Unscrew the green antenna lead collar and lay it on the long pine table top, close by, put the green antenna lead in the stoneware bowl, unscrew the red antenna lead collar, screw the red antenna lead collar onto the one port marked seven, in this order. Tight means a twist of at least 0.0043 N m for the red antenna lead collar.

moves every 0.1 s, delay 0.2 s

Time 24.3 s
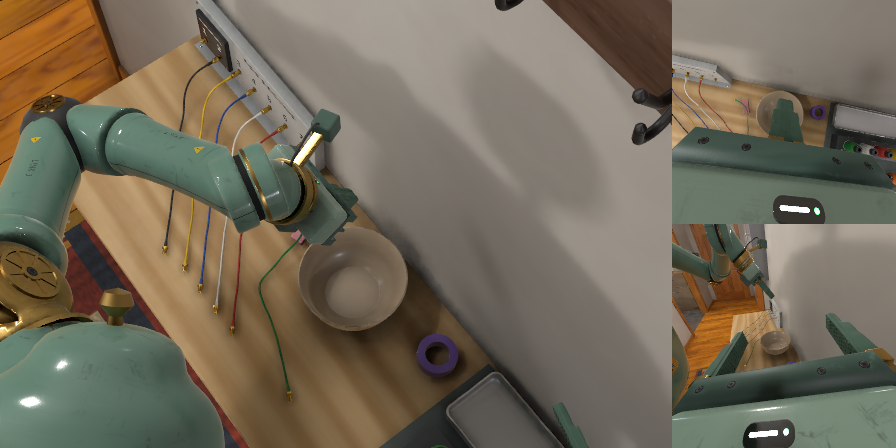C565 R542757309467506594592479534110e516792212 L503772383546582534559500420000e420757396

L493511500500498501510
L486519502499496501509
L481526503498494501508
L476533503498492501500
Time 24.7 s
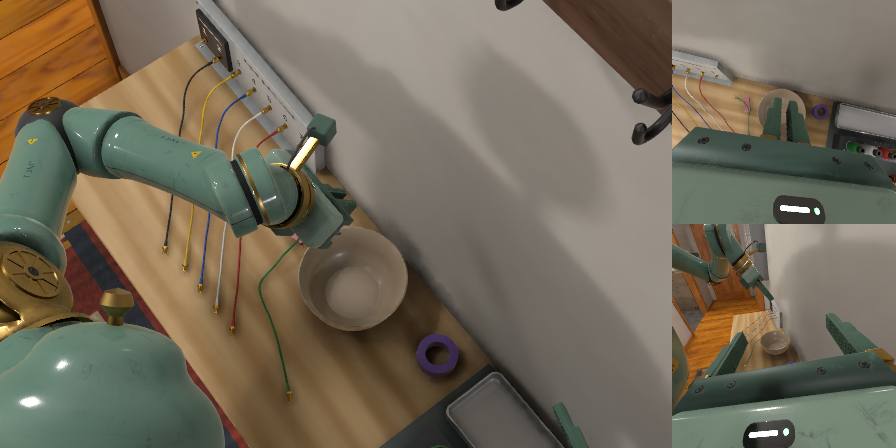C565 R542757309467506594592479534110e516792212 L501775383545582535561501421010e418757395

L472538503498491501508
L472540503499490502500
L473540503499490502506
L475540501499491501500e476503489
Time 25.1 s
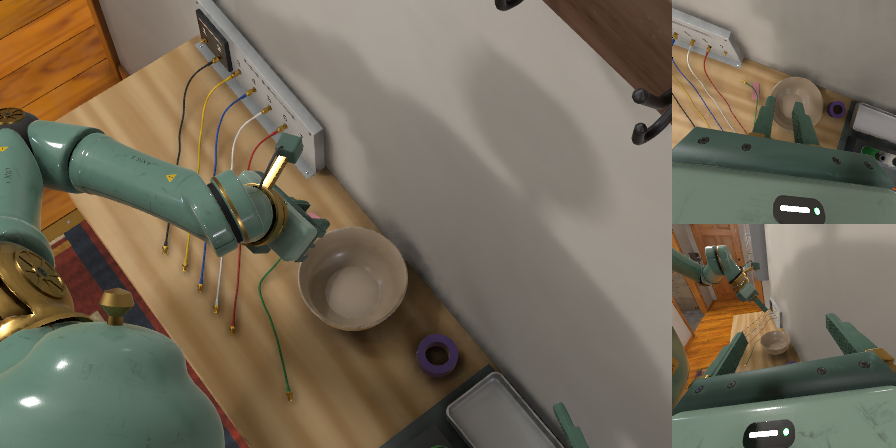C565 R542757309467506594592479534110e516792212 L491790384539584538570499429025e406759393

L477539499500491500500
L480538496501490499500
L483538494502490499503
L485537493502490499500
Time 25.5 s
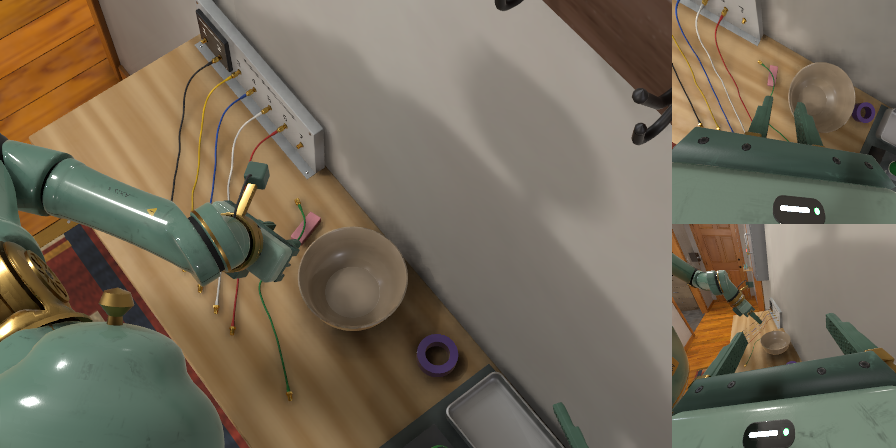C565 R542757309467506594592479534110e516792212 L479808384532584543581500441031e394761387

L486536493502490498500
L488533494503491498500
L489529494503492499500
L492520496502494499500
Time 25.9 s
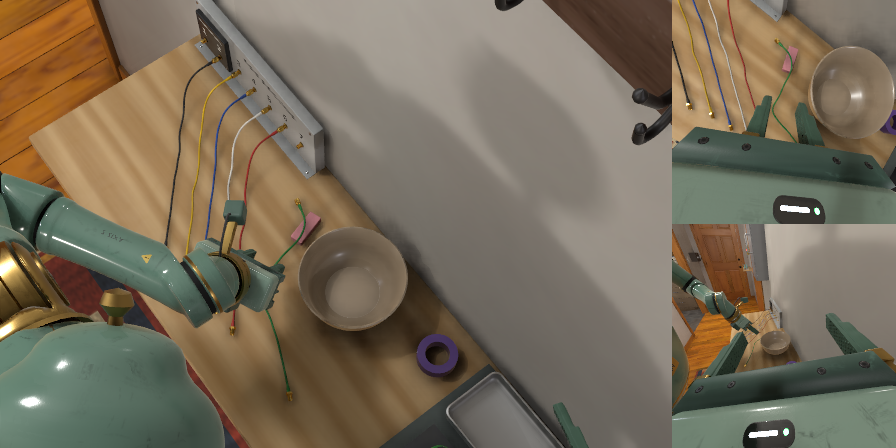C565 R542757309467506594592479534110e516792212 L474822382527582550588500452034e392766382

L495514497
L497507498500499500500
L499503499
hold
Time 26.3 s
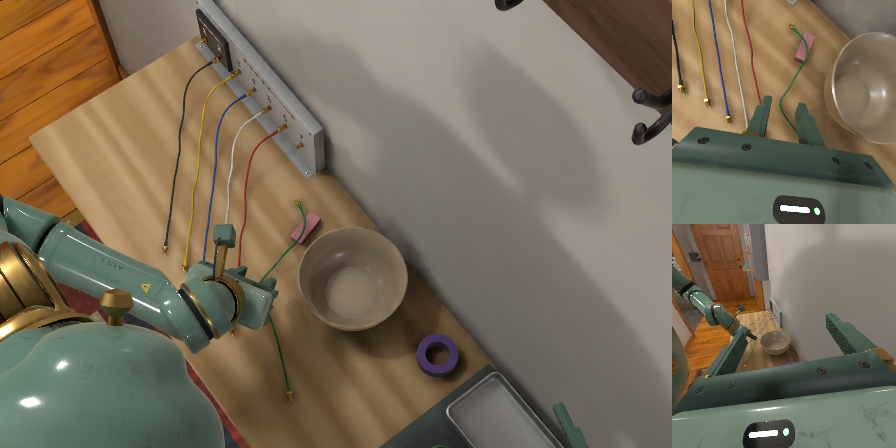C565 R542757309467506594592479534110e516792212 L471829380524581554591500458034e391771377

hold
hold
L501504503499500500496
L502508507498499501500
L503512511497500501496
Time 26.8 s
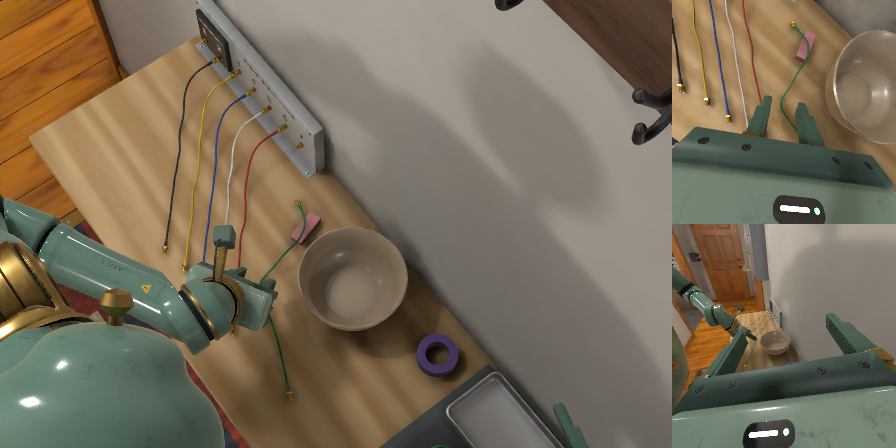C565 R542757309467506594592479534110e516792212 L471829380524581553591500458031e391771377

L503515511497500501500
L502515508498500501496
L501513504
L501510501499500500496
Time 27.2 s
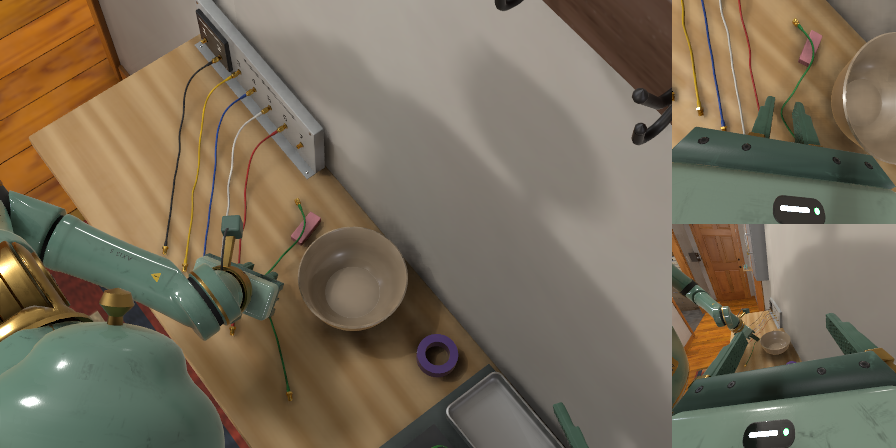C565 R542757309467506594592479534110e516792212 L472835385522584550591500459022e393770378

L500507500
L500504500500500500500
hold
L500504500500500500496
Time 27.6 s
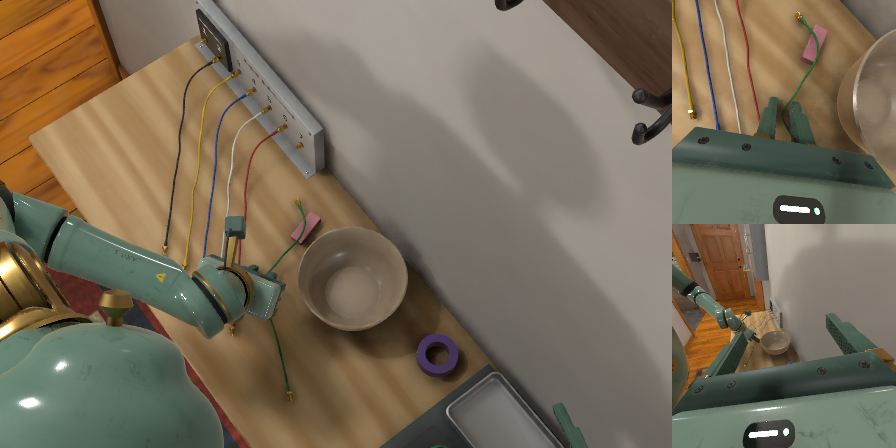C565 R542757308467506594592479534110e516792212 L472837385522584550591500459018e394771378

hold
L501504499499500500496
hold
L502504499499500499497
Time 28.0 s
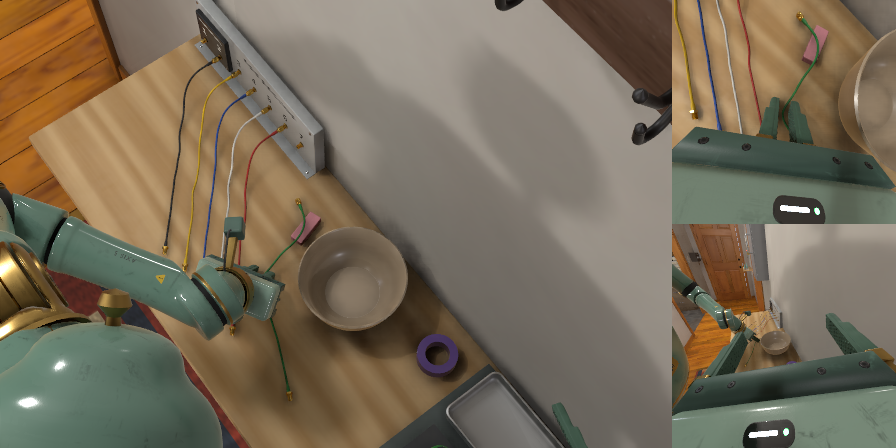C565 R541757309467506594592479534110e516792212 L472837385522584550591501459012e394771378

hold
L502504499499500499497
hold
L503504499499501499497
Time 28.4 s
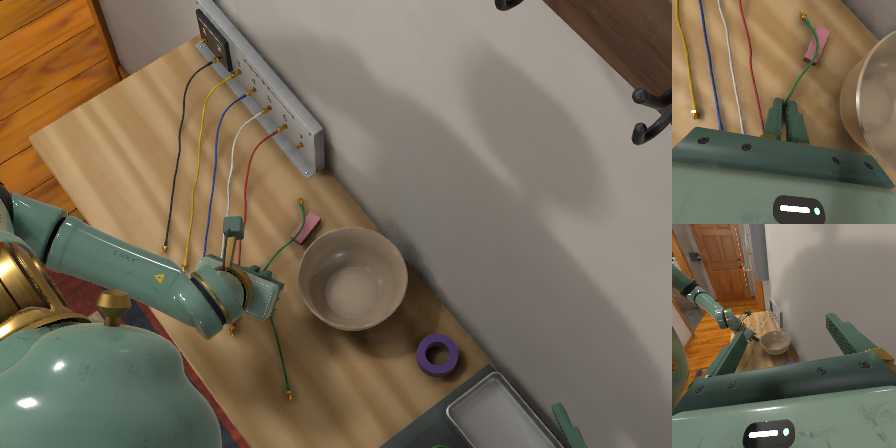C565 R541757308467506594592479534110e516792212 L471837385522584551591501459003e393771378

hold
L503504499499500499500
L503504499499500499505
hold
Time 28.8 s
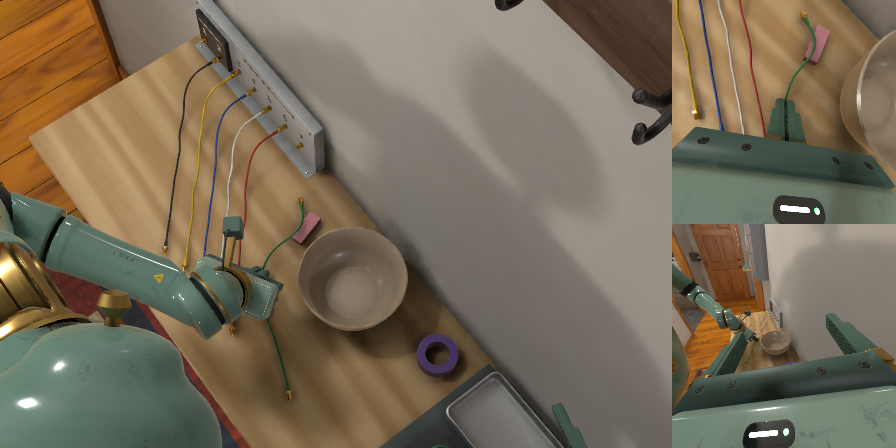C565 R541757308467506594592479534110e516792212 L471837385522584550591501459002e393771378

hold
L503504499499500499505
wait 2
L503500500
L503496501
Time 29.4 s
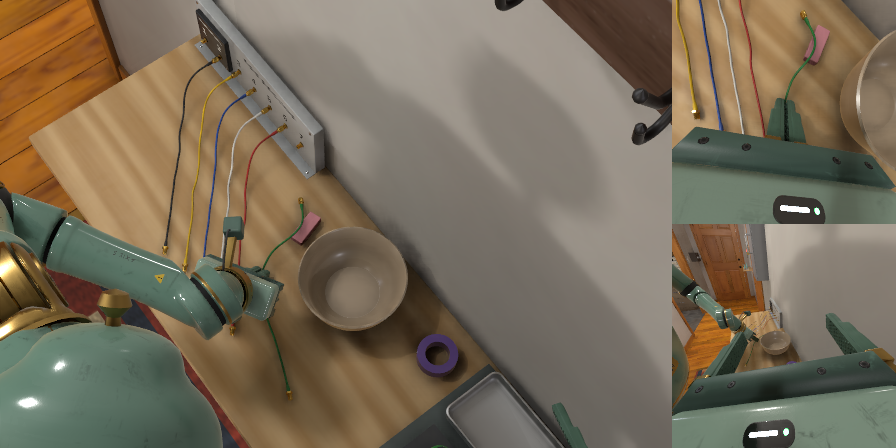C565 R541757308467506594592479534110e516792212 L471837385522584550591501459002e393771378

L502488504
L501481505
L501473507500500501500
L502467510
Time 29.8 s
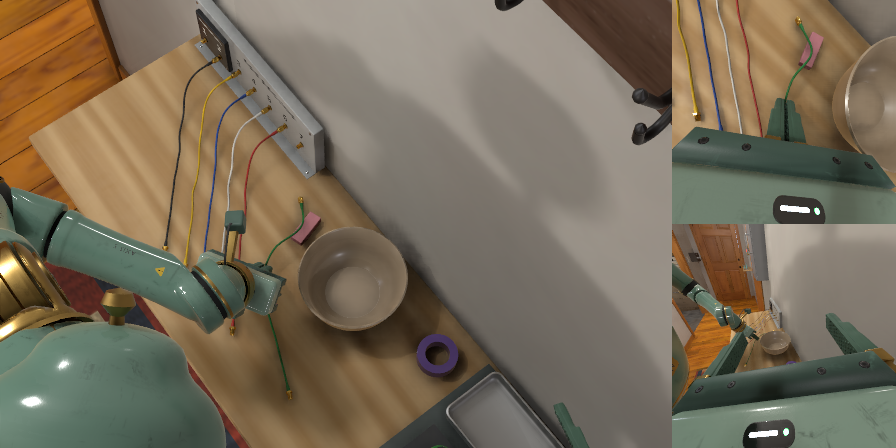C565 R542757309467506594592479534110e516792212 L473833386523584549591500459002e393769380

L503462512499500501500
L504458514499501501500
L505457513499502501500
L507457511499504501500
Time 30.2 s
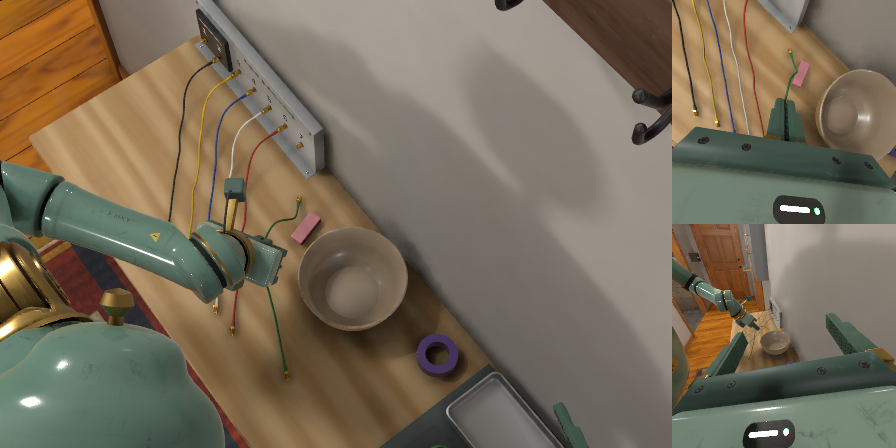C565 R542757309467506594592479534110e516792212 L474816391522585548591500458002e393762385

L509460508499507501500
L511461504499510501500
L512463500499512501500
L514465498499514501500
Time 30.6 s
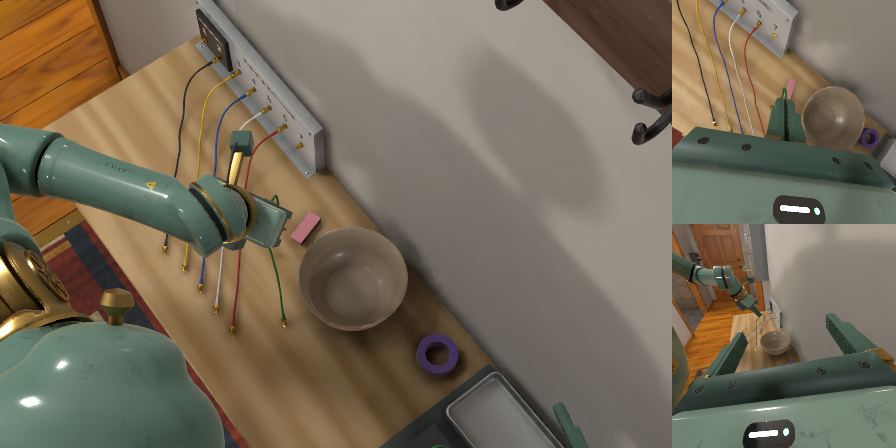C565 R542757309467506594592479534110e516792212 L478798395526586545586500449002e395754392

L515467495499516501500
L517468493499517500500
L519471490500515499500
L522476489501513499500
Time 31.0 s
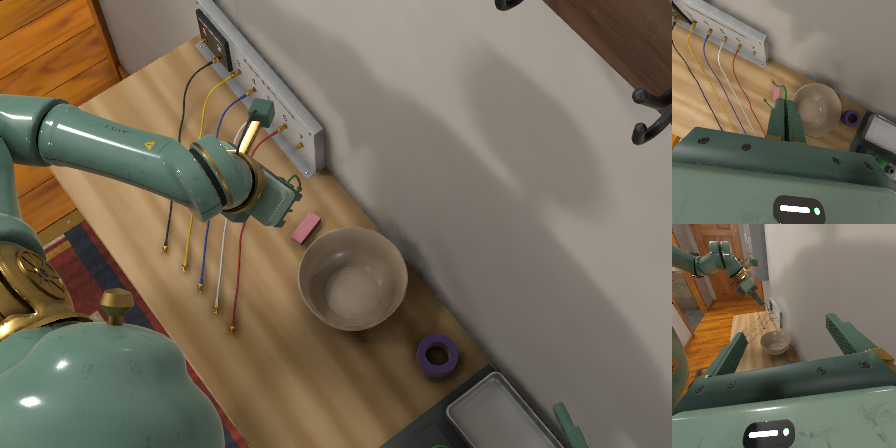C565 R542757309467506594592479534110e516792212 L485782393534587536573501431002e398748396

L526481487502510498500
L528485486502507497500
L529490485503504496500
L528495485503503495500
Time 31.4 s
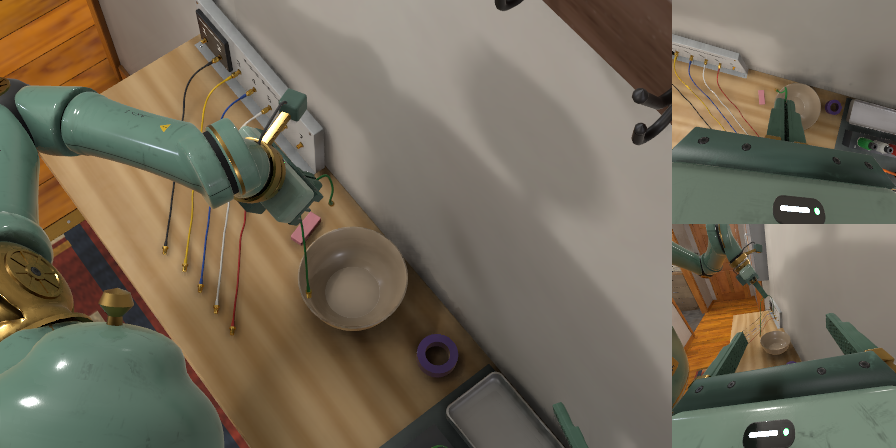C565 R542757309467506594592479534110e516792212 L494774388541585532562500421002e406750398

L524498487503501495500e529514495
L519499490503500496500e525512494
L514500492
L509500495501500498500
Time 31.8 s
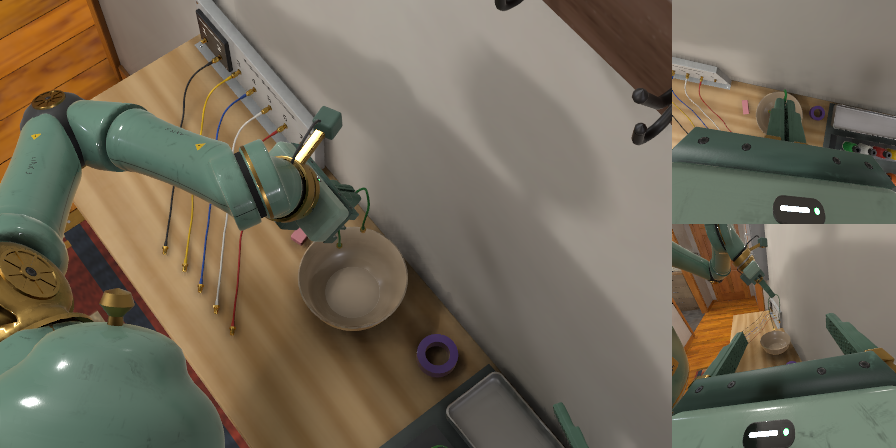C565 R542757309467506594592479534110e516792212 L506771382547581535559500419002e423757396

L504501497
L501502499
L500501500
hold
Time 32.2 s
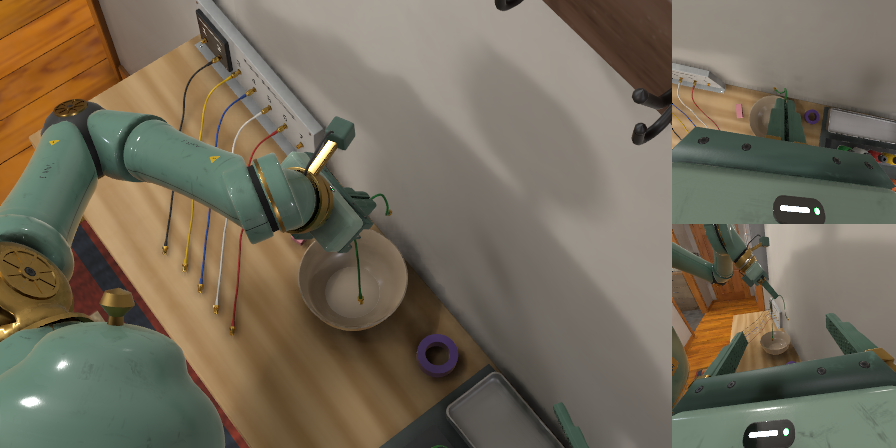C565 R542757309467506594592479534110e516792212 L508771380549580536559500419002e426758395

hold
hold
hold
hold
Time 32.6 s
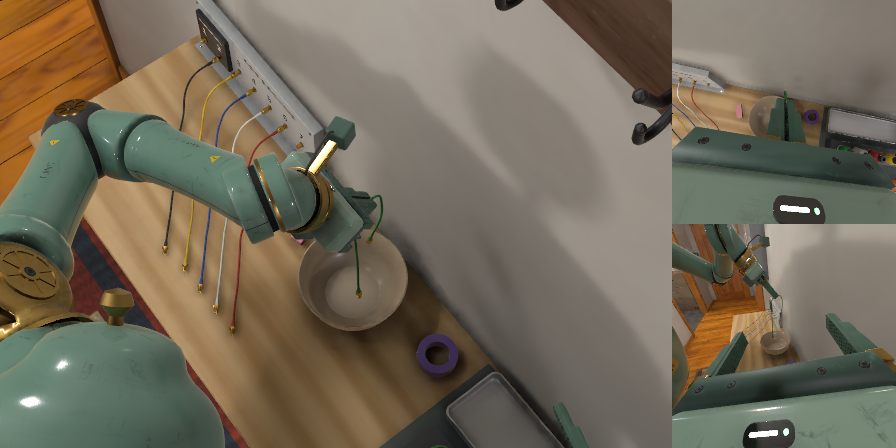C565 R542757309467506594592479534110e516792212 L508771380549580536559500419002e426758395

L499502500
hold
hold
hold
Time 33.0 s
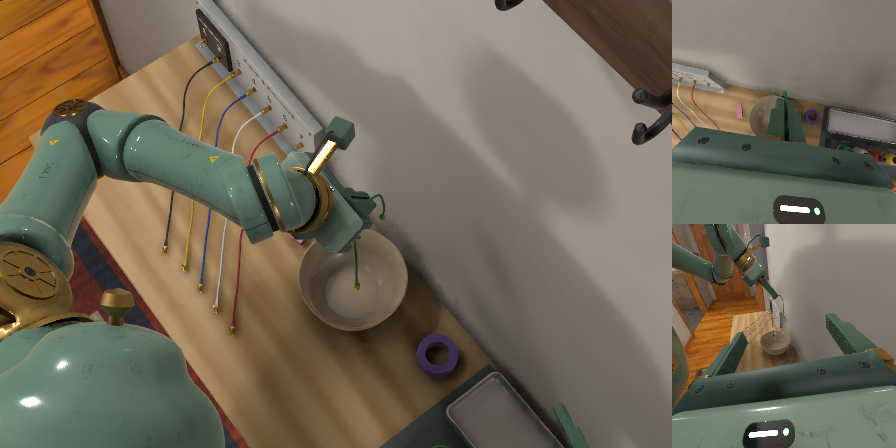C565 R542757309467506594592479534110e516792212 L508771380548580536559500419002e425758395

hold
hold
hold
hold
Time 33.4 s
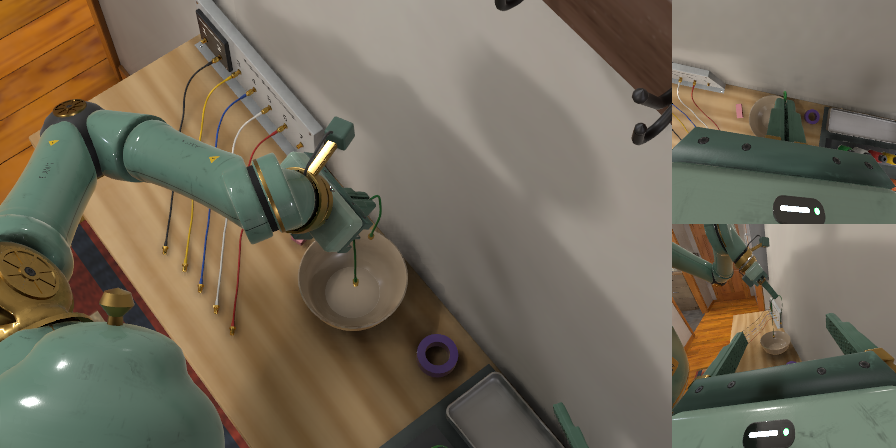C565 R542757309467506594592479534110e516792212 L508771380548580536559500419002e425758395

hold
hold
hold
hold
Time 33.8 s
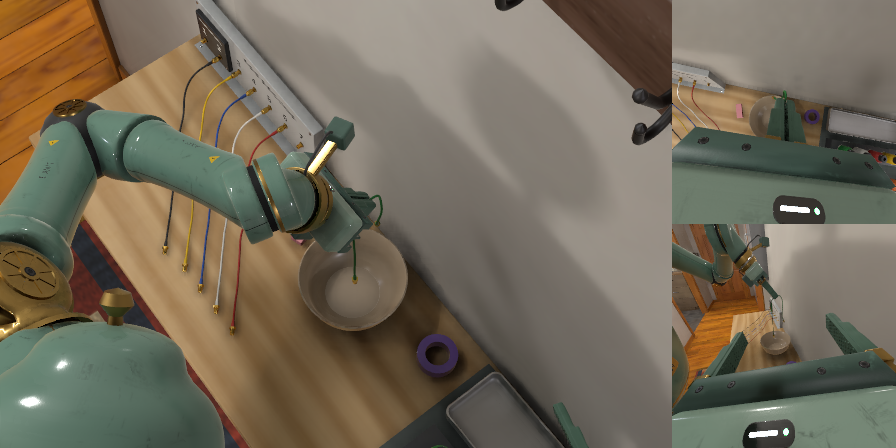C565 R542757309467506594592479534110e516792212 L508771380548580536559500419002e425758395

hold
hold
hold
hold
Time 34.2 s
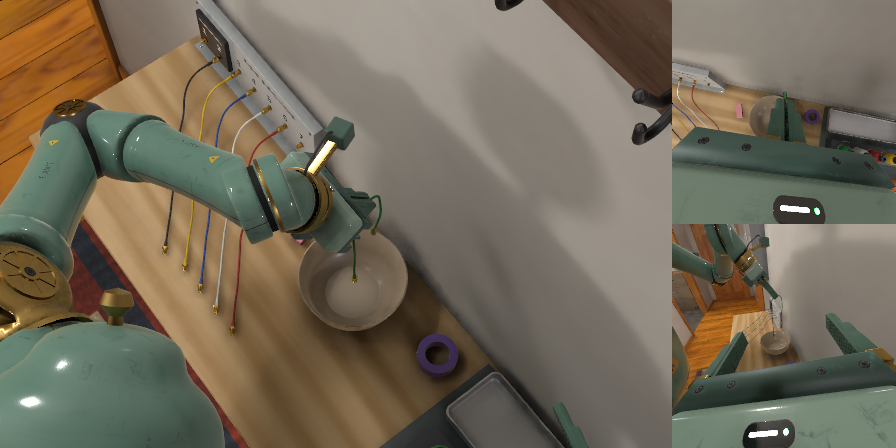C565 R542757309467506594592479534110e516792212 L508771380548580536559500419002e425758395

hold
hold
hold
hold
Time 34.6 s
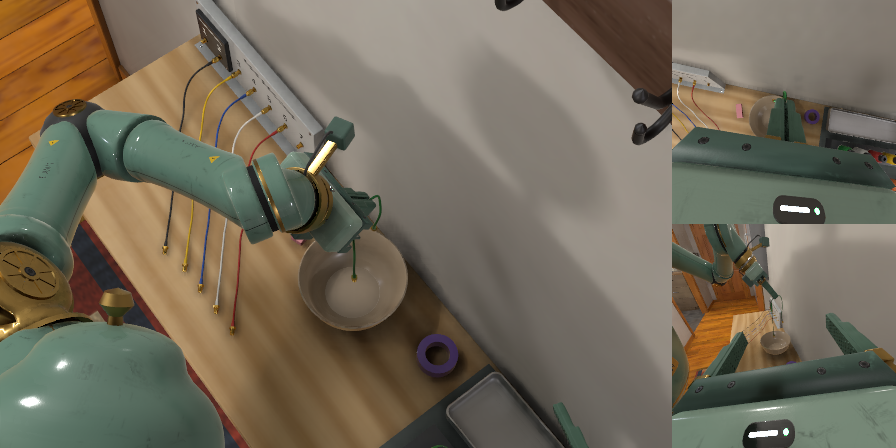C565 R542757309467506594592479534110e516792212 L508771380548580536559500419002e425758395

hold
hold
hold
hold
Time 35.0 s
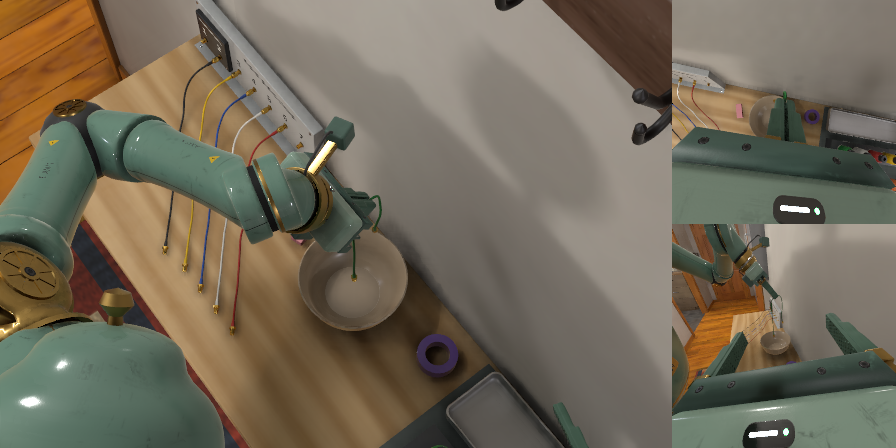C565 R542757309467506594592479534110e516792212 L508771380548580536559500419002e425758395

hold
hold
hold
hold
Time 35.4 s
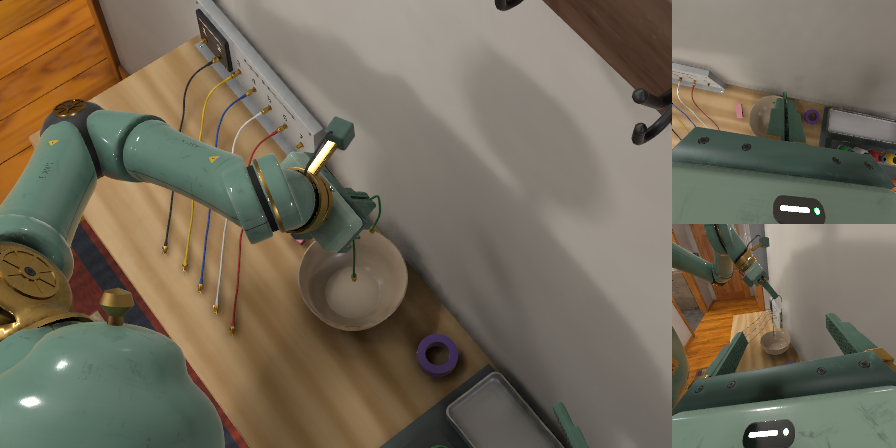C565 R542757309467506594592479534110e516792212 L508771380548580536559500419002e425758395

hold
hold
hold
hold
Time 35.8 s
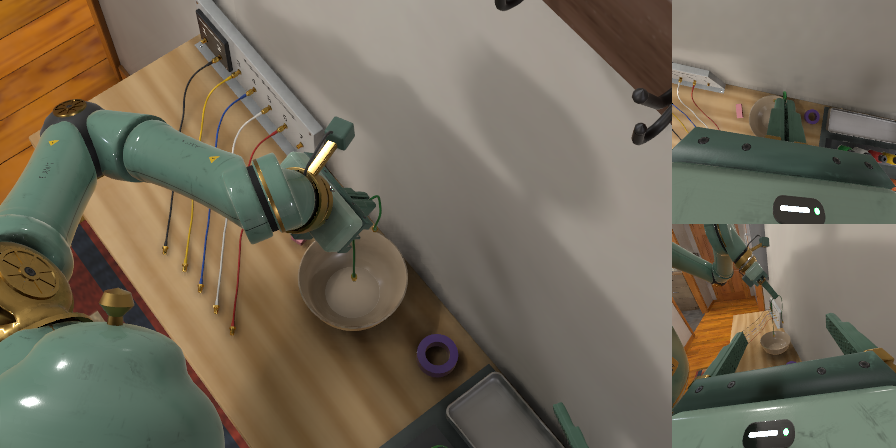C565 R542757309467506594592479534110e516792212 L508771380548580536559500419002e425758395

L500507500
L500515499
L501525498501500499500
L502532496501500498500
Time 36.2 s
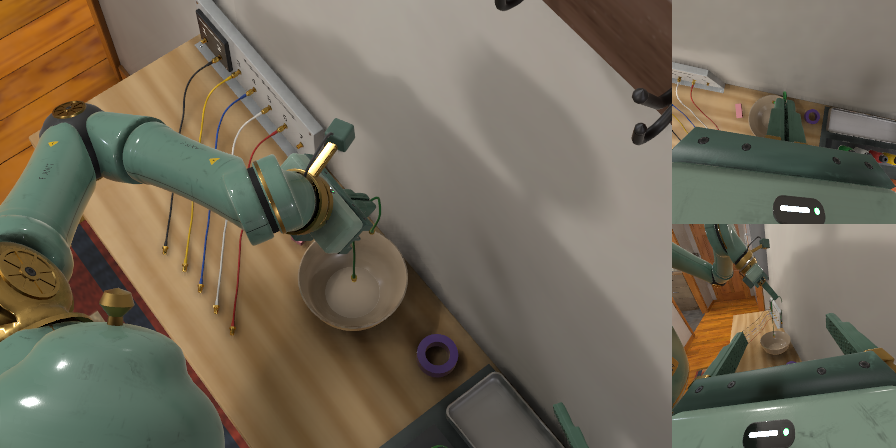C565 R542757309467506594592479534110e516792212 L508774380548580536559500419002e424760394

L505536495501500498500
L507536494
L507535490
L505533486
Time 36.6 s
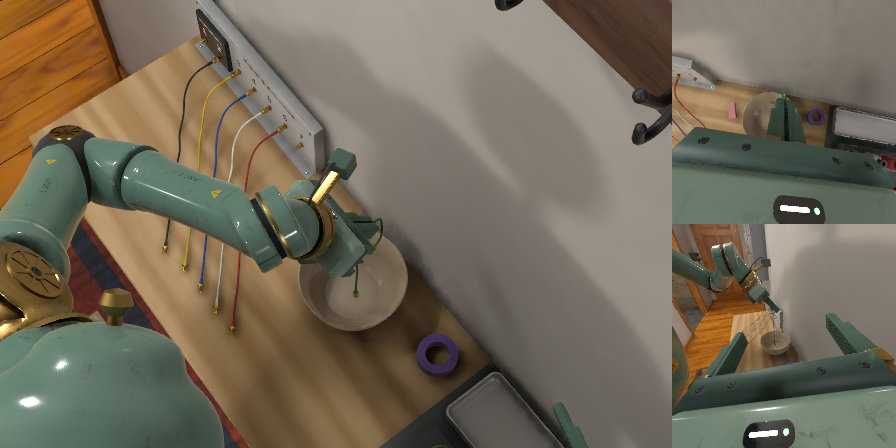C565 R542757309467506594592479534110e516792212 L510788378550579537560500420002e421767389

L497530485499500500500
L488528486499500501500
L479526490498500502500
L475524497498500503500
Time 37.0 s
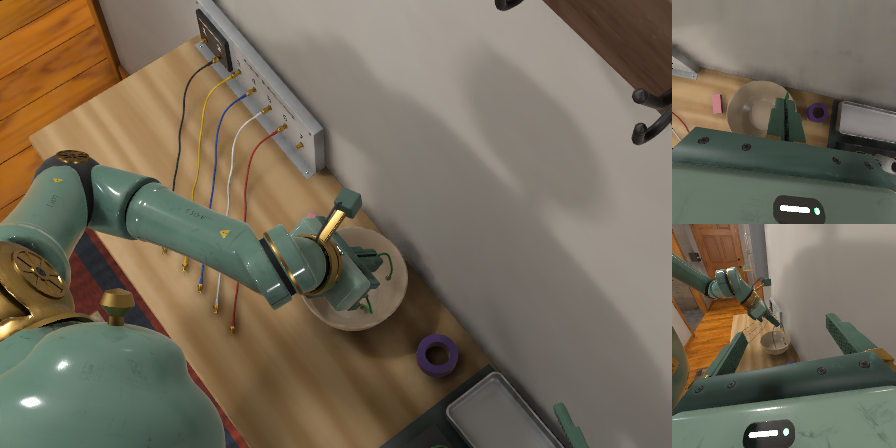C565 R542757309467506594592479534110e516792212 L510800373549579537560500420002e420771386

L475524506498500503500
L478523514498500503500
L485523520498500502500
L492523524498500502500
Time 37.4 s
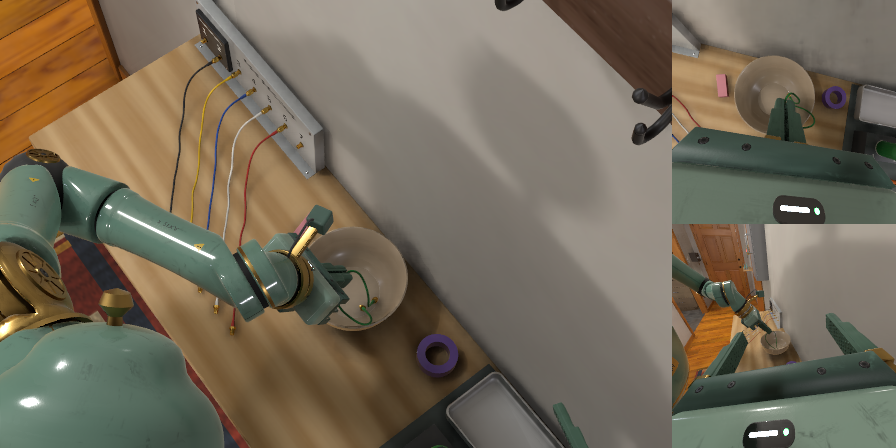C565 R542757309467506594592479534110e516792212 L500810373546582535560500420002e411770385

L501522525498500502500
L508521523498500502500
L513520516499500502500
L516518509499500502500
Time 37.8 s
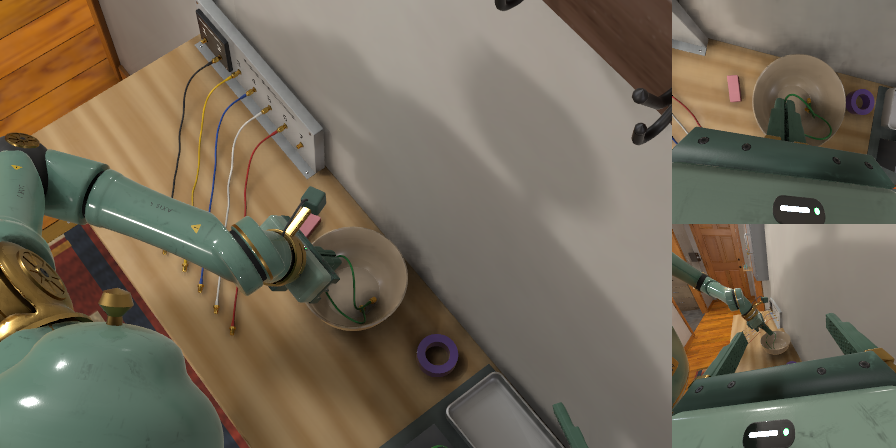C565 R542757309467506594592479534110e516792212 L499821384543584532560500420002e406765388

L517516502499500502500
L517514499
L513511498499500501500
L508508498499500501510
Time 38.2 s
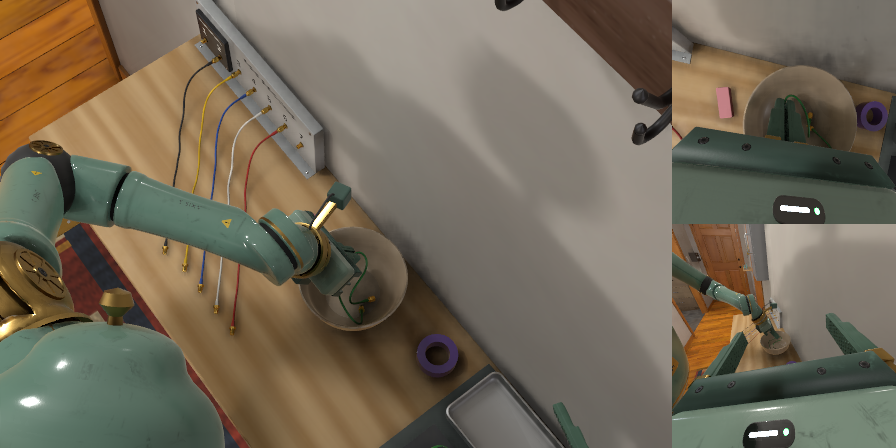C565 R542757309467506594592479534110e516792212 L506827386541586531560500420002e414769387

L504504499
hold
hold
hold
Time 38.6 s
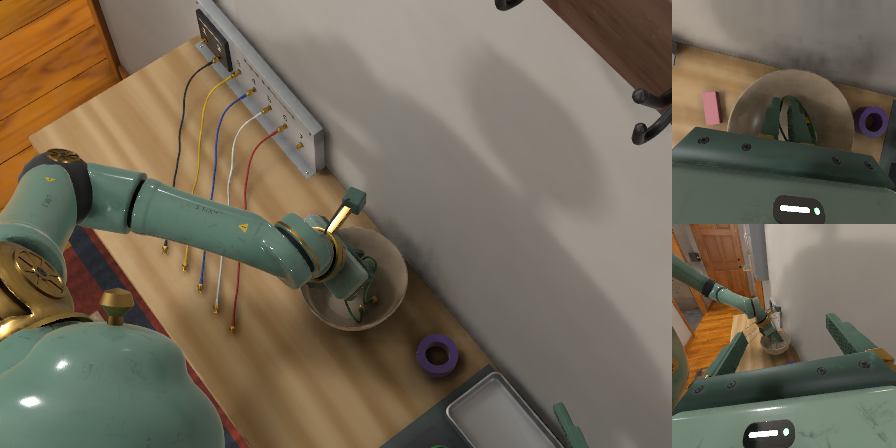C565 R542757309467506594592479534110e516792212 L508829386540587530560500420012e416771386

hold
hold
L498496499
L496489498
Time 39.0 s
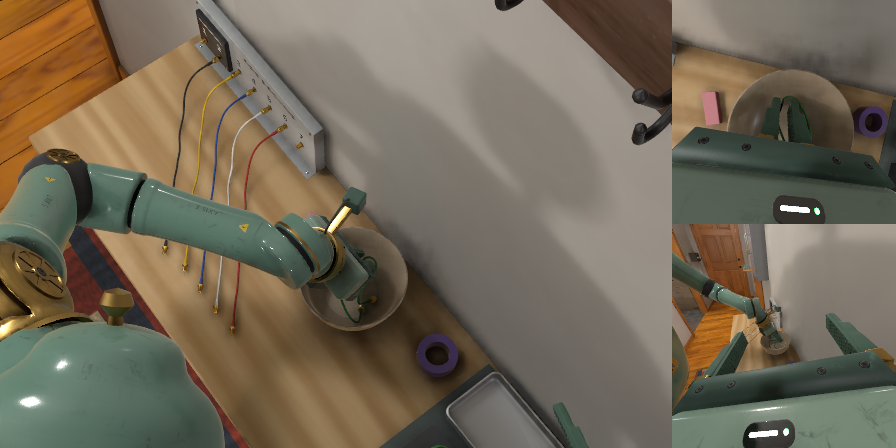C565 R542757309467506594592479534110e516792212 L508829386540587530560500420012e416771386

L494480496
L492473495
L491470495e492491506
L489471498501500500500
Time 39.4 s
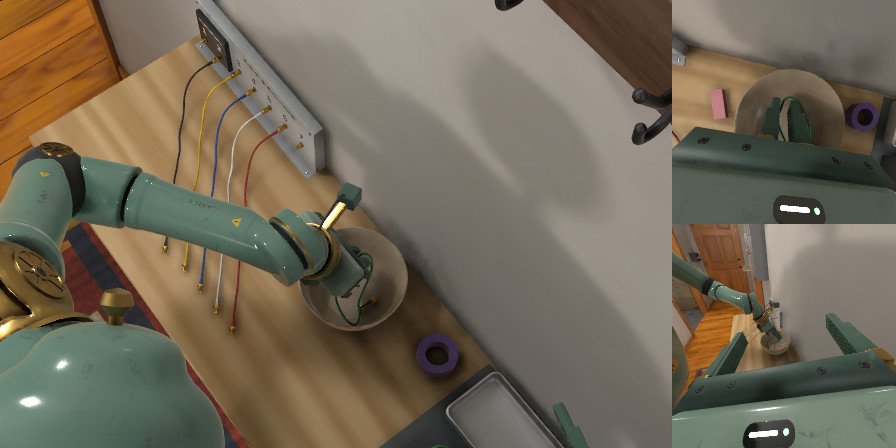C565 R542757309467506594592479534110e516792212 L506821384540587530560500420012e414768388

L484478507503500501500
L479488519506500501500
L474498530508501502500
L471503538509501502503
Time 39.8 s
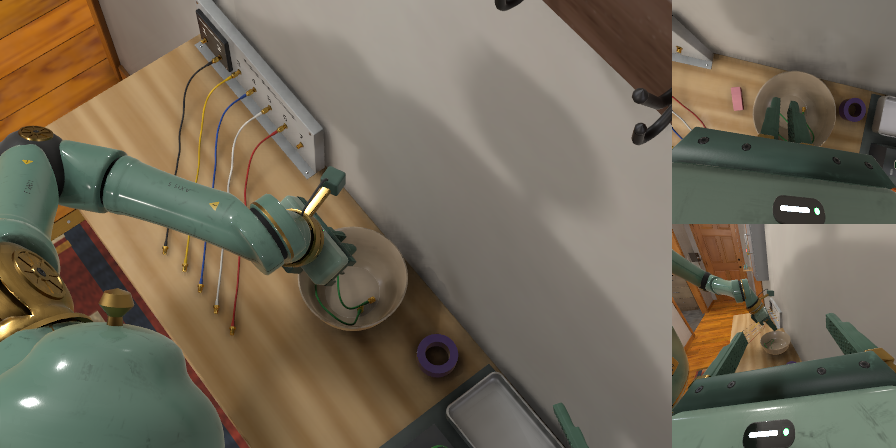C565 R542757309467506594592479534110e516791212 L499811388540585534560504420012e408762391

L470506541509501502500
L469507541510501502500
L469507541510500502500
L470506541510500502500
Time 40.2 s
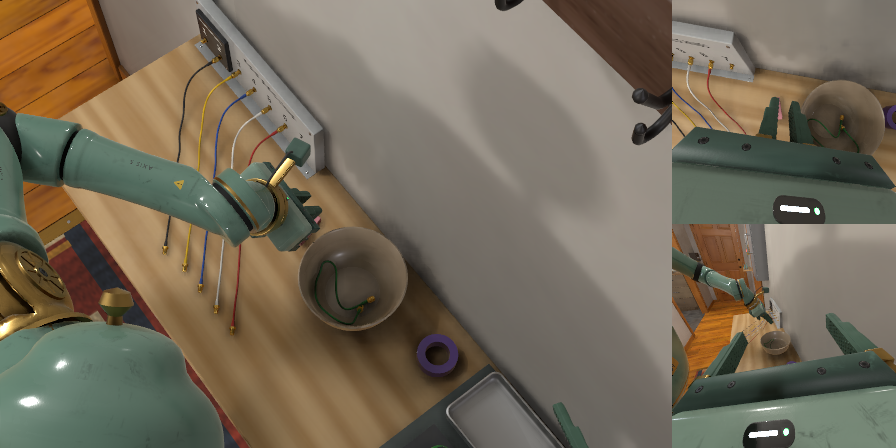C565 R542757309467506594592479534110e516791212 L487813405538581545558517420015e397752393

L470506540510501502500
L472507539509501502500
L480511536508500501500
L490515531506500501500
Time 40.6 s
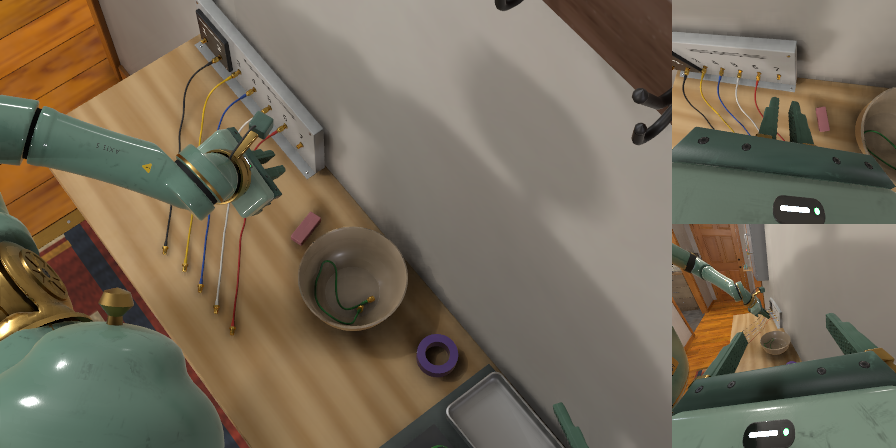C565 R542757309467506594592479534110e516791212 L474815422536575555556530423015e389743394

L499518525
L506519520501500500500
L508516513
L506511508
